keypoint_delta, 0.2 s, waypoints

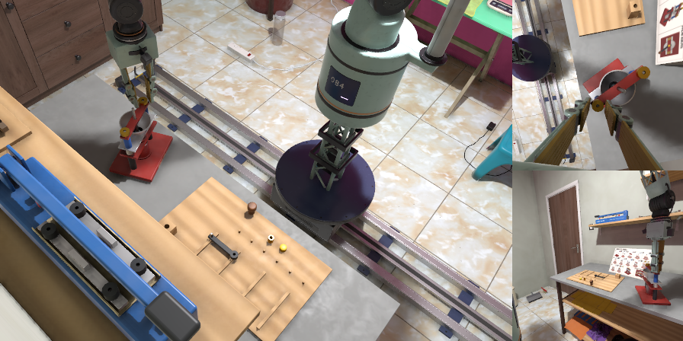R -289 1043 1041, 0 100 0, -86 0 -51, 38. Camera 1262, 6 80 59, 100 -7 0

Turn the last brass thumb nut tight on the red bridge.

R501500500485500515511500485
